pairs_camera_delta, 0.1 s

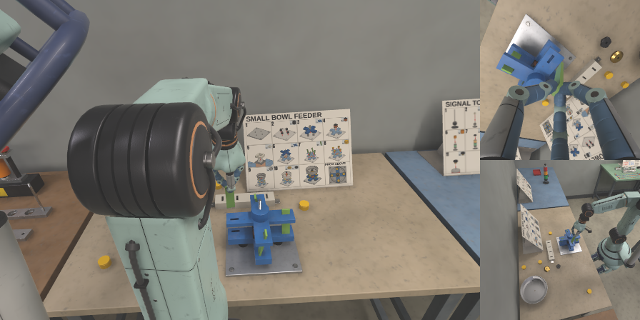R -30 66 758, 3 72 70, -22 -67 71, 1, tips 0 -12 147, 5 4 145, -6 4 146. Base. Camera 718, -5 -84 -54

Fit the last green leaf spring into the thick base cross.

position x=+6 y=+20 z=-9 rotation rx=+0.9 ry=+6.0 rz=+5.9 grip=+7 thumb thumb_x=+0 thumb_y=+18 thumb_z=-10 index index_x=-16 index_y=-15 index_z=-13 middle middle_x=+16 middle_y=-15 middle_z=-13 | base forward=+0 left=+0 turn_left=+0.0
